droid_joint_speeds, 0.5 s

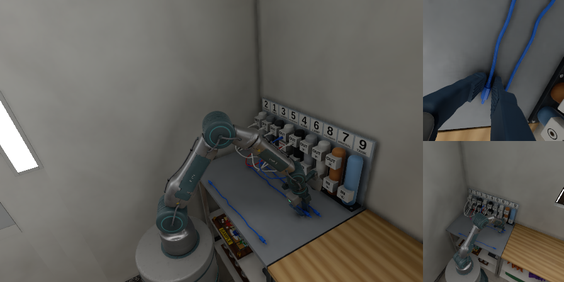R joints 19 29 109 13 27 60, 588 -166 12, 29 1 -96, 96 1 29, 16. Torso joints 38. Base. Camera -55 -765 867, 33 82 -48, 89 -43 -13

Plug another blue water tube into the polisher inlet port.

[0.00, -0.01, 0.00, 0.00, 0.00, 0.01, 0.90, 0.000, 0.000, 0.000, 0.000]
